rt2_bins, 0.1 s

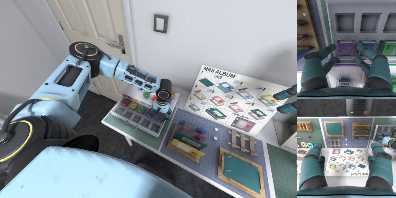R 357 -221 1231, 0 0 -100, 0 100 0, 112, tips 19 -66 131, 19 66 131, -19 66 131, -19 -66 131. L 423 112 855, 0 0 -100, 2 100 0, 47, tips 19 31 130, 19 -32 131, -19 -31 131, -19 31 131. Base. Head 27 52. Camera 121 33 1400, 55 28 -79, 45 -89 0

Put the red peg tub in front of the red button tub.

0 128 128 128 128 128 128 0 128 128 128 128 128 128 128 128 128 128 128 128 134 134 142 128 128 124 144 128 128 128 128 128 128 128 127 128 128 128 128 128 128 128 128 128
